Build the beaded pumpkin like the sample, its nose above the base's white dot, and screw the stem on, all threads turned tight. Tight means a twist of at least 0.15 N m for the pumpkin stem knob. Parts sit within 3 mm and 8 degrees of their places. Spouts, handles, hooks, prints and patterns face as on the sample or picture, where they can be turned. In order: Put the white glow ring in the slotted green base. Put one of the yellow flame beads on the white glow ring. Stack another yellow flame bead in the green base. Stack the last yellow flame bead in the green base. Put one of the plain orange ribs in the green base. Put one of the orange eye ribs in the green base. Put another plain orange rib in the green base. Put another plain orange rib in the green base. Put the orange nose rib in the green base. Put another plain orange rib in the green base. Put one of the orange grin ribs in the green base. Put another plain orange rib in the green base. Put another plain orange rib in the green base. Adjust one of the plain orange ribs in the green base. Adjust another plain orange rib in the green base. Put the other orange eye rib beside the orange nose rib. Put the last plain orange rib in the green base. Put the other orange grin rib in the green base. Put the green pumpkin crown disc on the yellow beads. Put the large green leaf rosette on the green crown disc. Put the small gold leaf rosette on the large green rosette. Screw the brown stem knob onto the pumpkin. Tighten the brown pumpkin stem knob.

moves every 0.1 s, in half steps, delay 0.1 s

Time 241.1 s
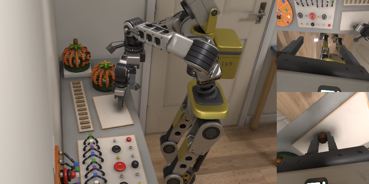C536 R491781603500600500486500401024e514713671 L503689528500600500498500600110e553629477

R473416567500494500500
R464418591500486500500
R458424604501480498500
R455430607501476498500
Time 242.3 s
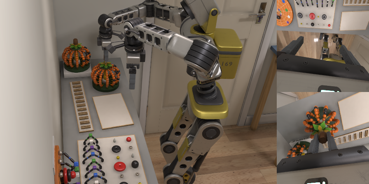C536 R468745656500600499515499401024e526689699 L503689528500600500498500600110e553629477

hold
hold
hold
R503502499
R503506499500502500500
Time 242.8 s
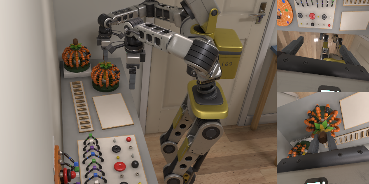C536 R468745656500600500515500401024e526689699 L503689528500600500498500600110e553629477

R502508501500506500500
R500508500500514500500
R500508500500536500500
R499506497500558500500
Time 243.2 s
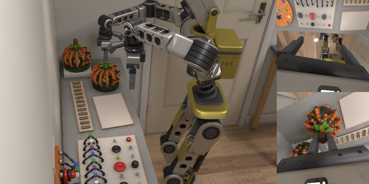C536 R468747656500600500506500400024e526689699 L503689528500600500498500600110e553629477

R499506497500576500500
R500506500500590500500
R500504500500596500500
R500504500500594500500
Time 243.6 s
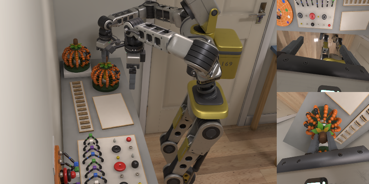C536 R468748656500600500457500410024e526691699 L503689528500600500498500600110e553629477

R501504498500578500500
R501504498500558500500
R501502498498532499500
hold
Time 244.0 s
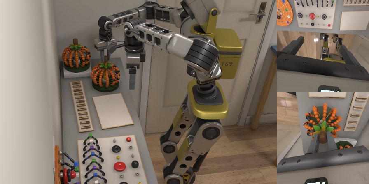C536 R468748656500600500413500451024e526692698 L503689528500600500498500600110e553629477

hold
R501506498
R501512498500502500500
R499510497500520500500
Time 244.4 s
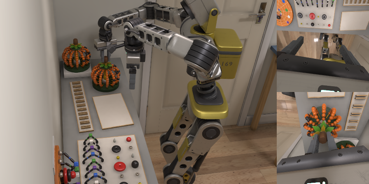C536 R468749656500600500412500453024e527692698 L503689528500600500498500600110e553629477

R499504497500544500500
R499502497500570500500
R499502497500592500500
R499502497500600500500
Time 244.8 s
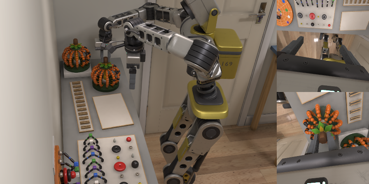C536 R468750656500600500400500491024e526693698 L503689528500600500498500600110e553629477

R499502497498602499500
R498502499498604499500
R498502499500604500500
R498502499500602500500
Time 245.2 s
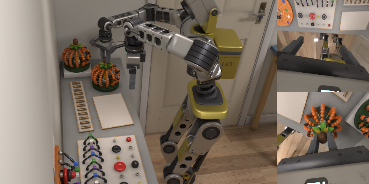C536 R468750656500600500422500562024e527695698 L503689528500600500498500600110e553629477

R498502499500602500500
R498502499500602500500
R498502499500604500500
R497502501500604500500
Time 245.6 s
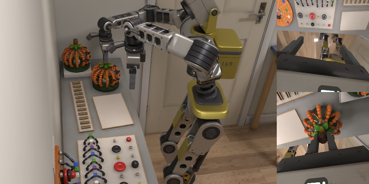C536 R468750656500600500486500599024e527696697 L503689528500600500498500600110e553629477

R497502501500602500500
R499502502499602502500
R499502502499604502500
R499502502500604500500
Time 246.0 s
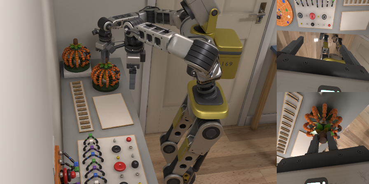C536 R468750657500600500559500581024e527698697 L503689528500600500498500600110e553629477

R499502502500602500500
R500502500500602500500
R500502500500602500500
R502502501500602500500
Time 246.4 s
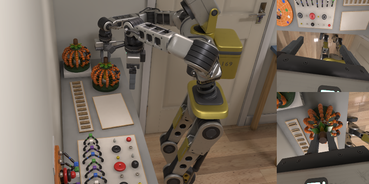C536 R468750657500600500599500517024e528700697 L503689528500600500498500600110e553629477

R502502501500600500500
R502502501500582500500
R502502501500558500500e500500500
R502502501500532500500
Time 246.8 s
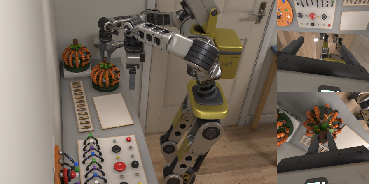C536 R468750657500600500588500453024e528702696 L503689528500600500498500600110e553629477

hold
hold
R502500501500500500510
R502498501500496500509
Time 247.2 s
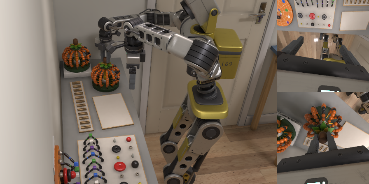C536 R468750657500600500584500445028e528702696 L503689528500600500498500600110e553629477

R500498500500478500500
R497498501500454500500
R497500501500428500500
R497500501500406500500
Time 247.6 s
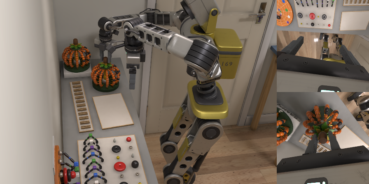C536 R468749657500600500594500467033e528701696 L503689528500600500498500600110e553629477

R498500499500396500500
R498500499500396500500
R497500501500396500500
R497500501500394500500
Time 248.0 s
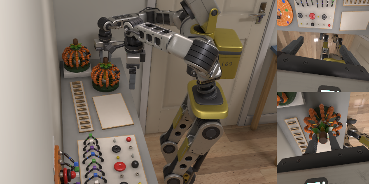C536 R468750657500600500591500541033e527699697 L503689528500600500498500600110e553629477

R498498499500394500500
R499500497500396500500
R498500499499396502500
R498500499499396502500
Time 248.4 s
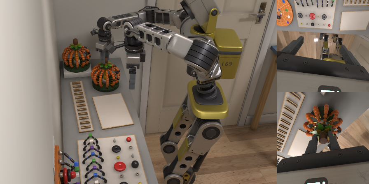C536 R467749657500600500536500593033e527698697 L503689528500600500498500600110e553629477

R500500500500394500500
R501500498500394500500
R499500497500396500500
R498500499500396500500
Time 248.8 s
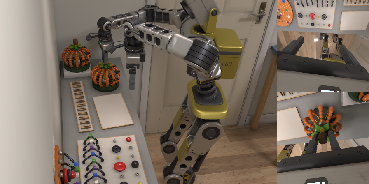C536 R467750656500600500459500591033e527696697 L503689528500600500498500600110e553629477

R500500500500394500500
R500500500500394500500
R501500498500396500500
R503500499500396500500
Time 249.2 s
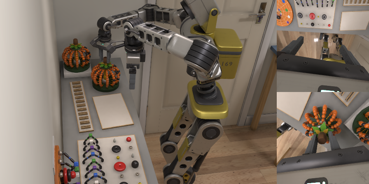C536 R467749656500600500406500535033e526695697 L503689528500600500498500600110e553629477

R503500499500396500500
R501500498500396500500
R500500500500394500500
R502500501500394500500
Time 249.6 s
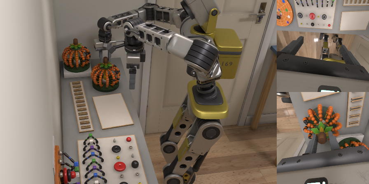C536 R467750656500600500409500459033e526694698 L503689528500600500498500600110e553629477

R502500501500396500500
R502500501500396500500
R500500500500394500500
R500500500500398500500e497488501
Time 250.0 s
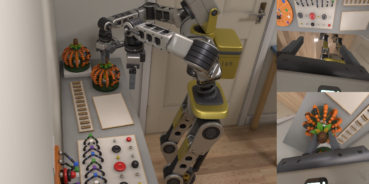C536 R468750656500600500464500407033e526693698 L503689528500600500498500600110e553629477

R499500502500418500500
R501500503500440500500
R501500503500468500500
R500500500500490500500
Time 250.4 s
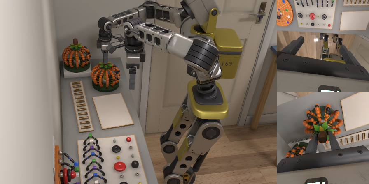C536 R468750656500600500519500402033e526691699 L503689528500600500498500600110e553629477

hold
R500500500500500500467
hold
hold
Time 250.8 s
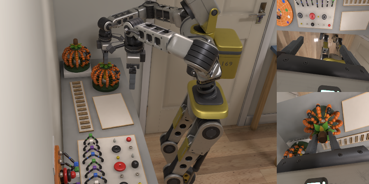C536 R468750656500600500521500402024e526691699 L503689528500600500498500600110e553629477

hold
R500500500500504500500
R500500500500522500500
R500500500500546500500
R500500500500574500500
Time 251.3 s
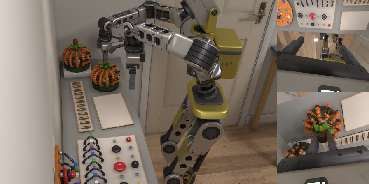C536 R468750656500600500514500401024e526691699 L503689528500600500498500600110e553629477

R500500500500594500500
R500500500500602500500
R501500498500606500500
R501500498500606500500
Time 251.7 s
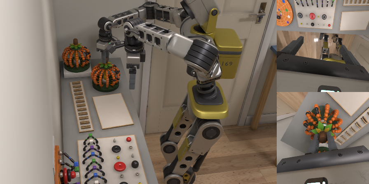C536 R468750657500600500452500412024e527692698 L503689528500600500498500600110e553629477

R501500498500606500500
R501500498500606500500
R499500497500606500500
R499500497498606499500
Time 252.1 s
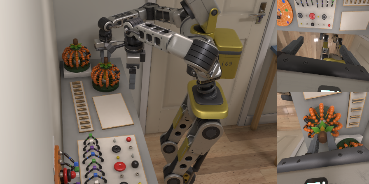C536 R468750657500600500404500473024e527693698 L503689528500600500498500600110e553629477

R499500497498606499500
R499500497500606500500
R499500497500606500500
R498500499500606500500e500500500
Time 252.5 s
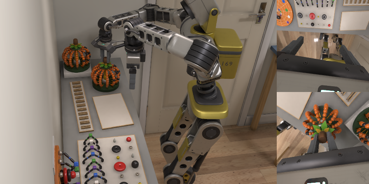C536 R468750657500600500413500550024e527695698 L503689528500600500498500600110e553629477

R498500499499606502500
R498500499499606502500
R498500499500606500500
R498500499500606500500
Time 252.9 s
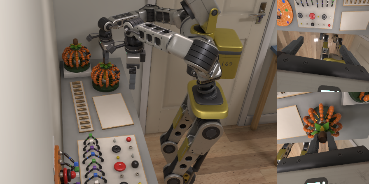C536 R468750657500600500475500597024e527696698 L503689528500600500498500600110e553629477

R498500499500606500500
R498500499499606502500
R498500499499606502500
R498500499500606500500
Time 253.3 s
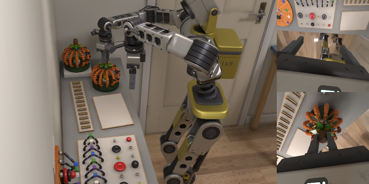C536 R468750656500600500551500586024e527698697 L503689528500600500498500600110e553629477

R498500499500606500500
R498500499500606500500
R498500499500606500500
R500500500500606500500
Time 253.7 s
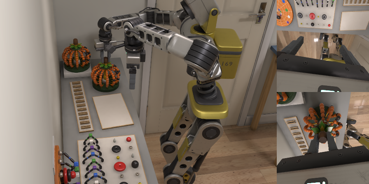C536 R468750656500600500597500524024e527700696 L503689528500600500498500600110e553629477

R500500500500602500500
R500500500500584500500
R500500500500560500500
R500500500500534500500
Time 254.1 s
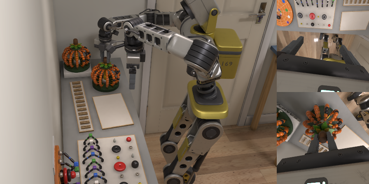C536 R468750656500600500589500454024e528702696 L503689528500600500498500600110e553629477

hold
hold
hold
R500500500500500500510
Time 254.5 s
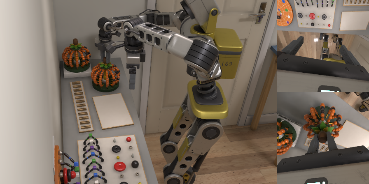C536 R468750656500600500581500441024e528702695 L503689528500600500498500600110e553629477

R500500500500500500509
R500498500
hold
R500500500500488500500
